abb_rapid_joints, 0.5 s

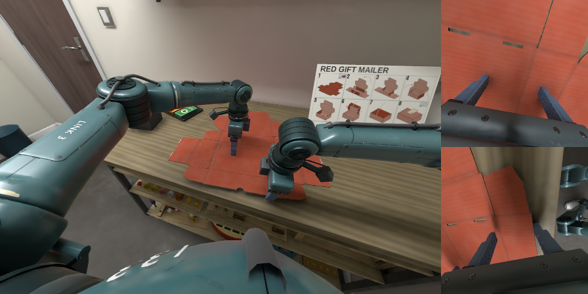R joints 94 31 -96 122 79 -85 0, 384 -73 29, 20 1 -98, -98 -1 -20, 70. L joints 95 12 -102 63 100 -82 -40, 559 52 15, 0 -1 -100, 100 -1 0, 95. Torso joints 265. Base. Head 12 42. Camera 109 17 399, 73 16 -67, 21 -98 0
T_ROB_R: MoveAbsJ [93.9,31.5,-95.7,121.8,79.3,-84.8,0.5], vmax, fine, tool0;
T_ROB_R: g_MoveTo 70.2;
T_ROB_L: MoveAbsJ [94.7,11.5,-102.4,63.4,99.7,-81.5,-39.6], vmax, fine, tool0;
T_ROB_L: g_MoveTo 95.4;
Set_torso [264.6];
Set_base [0.0,0.0,0.0];
Set_head [12.1,42.0];

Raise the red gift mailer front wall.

T_ROB_R: MoveAbsJ [96.5,30.0,-90.8,109.3,90.6,-88.5,-11.3], vmax, fine, tool0;
T_ROB_R: g_MoveTo 69.7;
T_ROB_L: MoveAbsJ [93.3,11.6,-103.2,63.8,98.9,-80.0,-39.3], vmax, fine, tool0;
T_ROB_L: g_MoveTo 95.6;
Set_torso [263.6];
